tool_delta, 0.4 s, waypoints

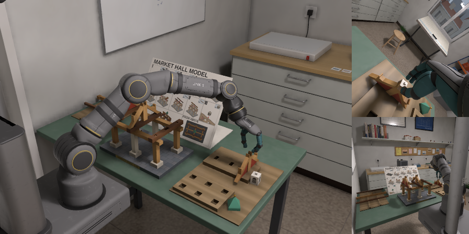R 256 680 1033, 0 100 0, 79 0 -61, 23, tips 13 22 104, 17 56 105, 3 57 105. Base. Camera 803, 0 48 88, 100 0 0

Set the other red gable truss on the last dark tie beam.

R500500546500500500501t500500500i500500500m500500500 B500500500
